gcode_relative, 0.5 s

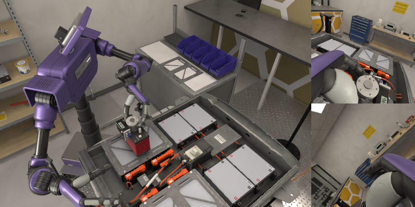R 643 -836 454, 85 53 -5, 53 -84 7, 168, tips 26 -19 216, 37 182 218, 7 183 219, -22 184 213, -49 181 180. L 601 -357 356, -18 -72 -67, -98 16 9, 61, tips 20 -42 217, 41 -130 220, 11 -127 220, -18 -74 98, -39 -73 90. Camera 979 -1303 1451, -17 71 -68, 98 19 -4

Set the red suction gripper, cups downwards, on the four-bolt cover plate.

T2 G91 G1 X4.0 Y24.8 Z2.3 A0.0 B0.0 C0.0 S73.4
T2 M100 (thumb) 4.2 7.1 0.1
T2 M100 (index) -0.2 -5.7 -0.7
T2 M100 (middle) -0.1 -5.4 -0.6
T2 M100 (ring) 0.0 3.1 10.0
T2 M100 (little) 0.4 3.2 9.5
